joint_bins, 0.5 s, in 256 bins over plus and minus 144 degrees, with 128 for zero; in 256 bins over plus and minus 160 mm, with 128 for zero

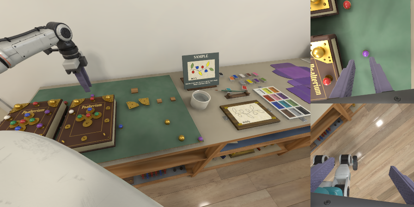R joints 152 67 -115 118 -54 108 -119, 311 -309 295, 0 0 -100, -17 -98 0, 128. L joints 82 79 -78 76 88 -94 125, 422 581 86, -1 -1 -100, 78 63 -1, 34. Torso joints 326. Base. Head 27 46. Camera 142 37 476, 62 32 -72, 46 -89 0

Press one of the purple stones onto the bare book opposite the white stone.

128 128 128 128 128 128 128 255 126 127 127 126 128 131 127 67 128 128 128 128 128 128
